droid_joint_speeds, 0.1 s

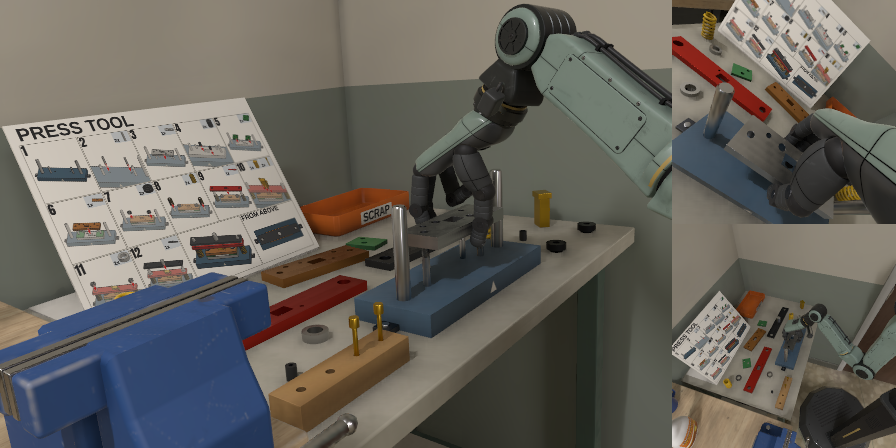R joints -27 -5 130 9 -94 -18, 413 223 78, -3 -9 -100, 68 73 -8, 37, tips 20 28 148, 30 87 150, 8 82 149, -14 52 67. Torso joints 688. Base. Camera -389 382 306, 97 0 -24, -2 -100 -8

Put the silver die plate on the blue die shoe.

[-0.01, -0.02, -0.03, -0.01, 0.05, 0.00, 0.80, 0.000, 0.000, 0.000, 0.000, 0.000, 0.000, 0.000, 0.000, 0.000, 0.000, 0.000, 0.000, 0.000, 0.000, 0.000, 0.00]
